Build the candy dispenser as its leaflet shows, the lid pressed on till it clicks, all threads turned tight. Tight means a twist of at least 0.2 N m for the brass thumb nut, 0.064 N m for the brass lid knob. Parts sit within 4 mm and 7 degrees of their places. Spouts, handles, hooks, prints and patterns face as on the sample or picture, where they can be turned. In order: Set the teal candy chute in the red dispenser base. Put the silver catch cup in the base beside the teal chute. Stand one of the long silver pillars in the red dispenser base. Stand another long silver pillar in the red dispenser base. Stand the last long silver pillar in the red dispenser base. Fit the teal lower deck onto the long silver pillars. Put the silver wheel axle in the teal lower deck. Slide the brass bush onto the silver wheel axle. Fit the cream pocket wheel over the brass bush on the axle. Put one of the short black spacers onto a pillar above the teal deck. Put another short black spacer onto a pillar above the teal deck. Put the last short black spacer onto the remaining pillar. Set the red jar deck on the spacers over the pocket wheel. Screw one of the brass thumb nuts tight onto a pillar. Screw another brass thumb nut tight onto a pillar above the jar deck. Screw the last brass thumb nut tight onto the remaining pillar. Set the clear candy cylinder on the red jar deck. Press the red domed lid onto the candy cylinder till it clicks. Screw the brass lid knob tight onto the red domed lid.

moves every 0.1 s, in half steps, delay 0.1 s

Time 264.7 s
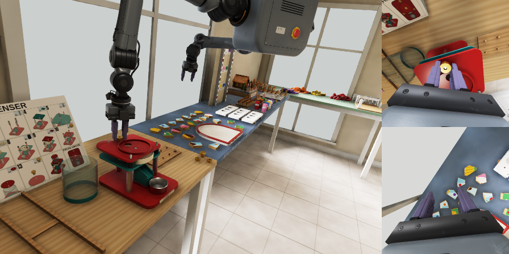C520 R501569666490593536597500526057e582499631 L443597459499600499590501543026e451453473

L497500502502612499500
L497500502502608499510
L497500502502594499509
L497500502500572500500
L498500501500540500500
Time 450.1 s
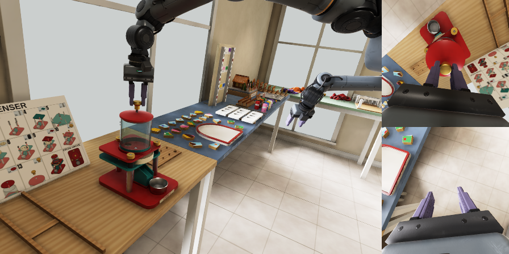C520 R646589546503584555600496500057e721517500 L460559449500600499403500474028e523459422

L500508500
L500508500
L500508500
hold
hold
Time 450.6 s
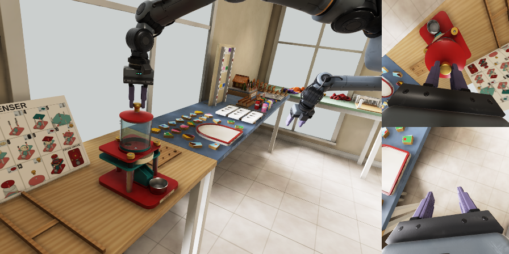C520 R646589546503584555600496500057e721517500 L460561449501600500403501474028e523460423

L500500500
hold
hold
hold
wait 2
L500502500500526500500
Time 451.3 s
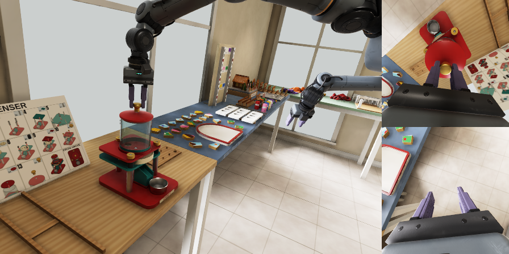C520 R646589546503584555600496500057e721517500 L460561449501600500403501474028e523460423

L500502500500556500500
L500504500498580501500
L500506500498596501500
L498506501500604500500
L498506501500604500500
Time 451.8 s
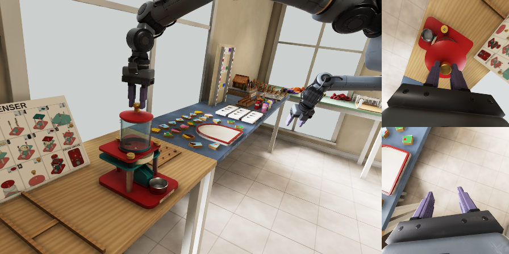C520 R646589546503584555600496500057e721517500 L460561449500600499404501529028e523458424

L500506500500604500500
L501506502500606500500
L501506502500606500500
L501506502500606500500
L501506502500606500500e500492507
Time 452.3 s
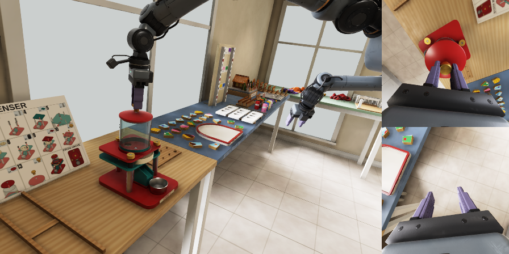C520 R646589546503584555600496500057e721517500 L460561449499600499472501596028e524453426

L501506502500604500500
L501506502500604500500
L501506502500606500500
L501506502500606500500
L501504504498606501500
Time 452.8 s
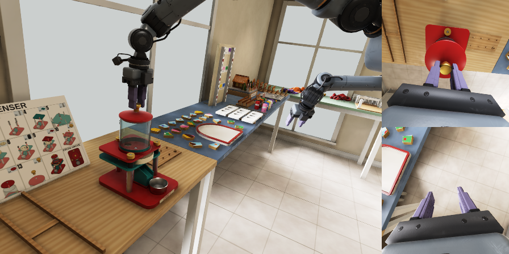C520 R646589546503584555600496500057e721517500 L460561449499600500565501576028e524449429

L501504504498606501500
L501506502500606500500
L501506502500604500500
L502506503500602500512
L502506503500588500500
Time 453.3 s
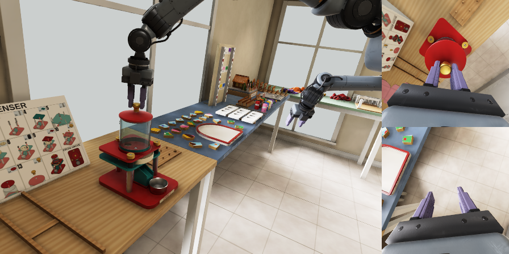C520 R646589545503584555600496500057e721517500 L460561449499600501599501488028e525446435

L502506503500568500500
L502504503500538500500
L500500500500512500500
L500498500500502500500
L500500500
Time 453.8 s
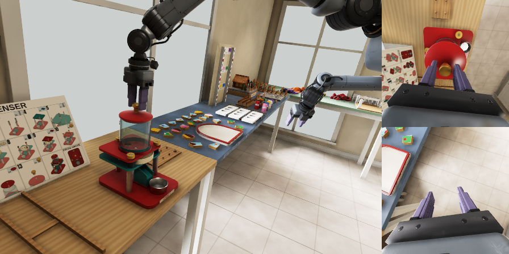C520 R646589546503584555600496500057e721517500 L460562450500600501580501440040e526445438

hold
hold
hold
L500500500500472500500
L500500500500442500500
L500500500500416500500
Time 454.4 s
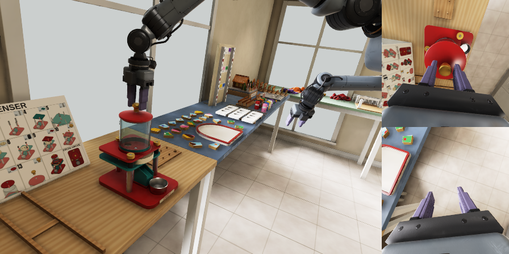C520 R646589546503584555600496500057e721517500 L460562450500600501588500453040e525445438

L500502500501398502500e497510472
L500500500501392502500
L499500498500390500500
L499500498500390500500
L502500499500392500500
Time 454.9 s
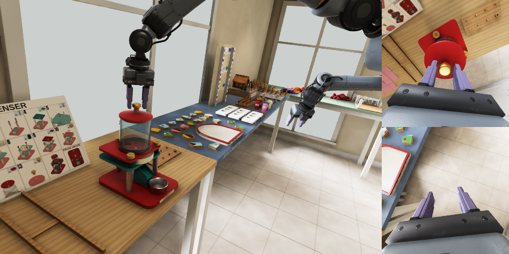C520 R646589546503584555600496500057e721517500 L460562450499600500588501547040e525448432

L500500500500390500500
L500500500500390500500
L500500500500390500500
L500500500500390500500
L500500500500390500500
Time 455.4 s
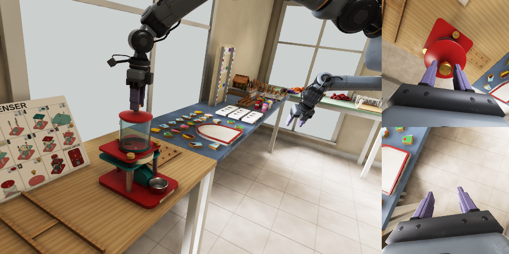C520 R646589546503584555600496500057e721517500 L460562449499600500504500600040e524452427

L502502499500390500500
L500502500500392500500
L500500500500390500500
L500500500500390500500
L500500500500390500500e498522491
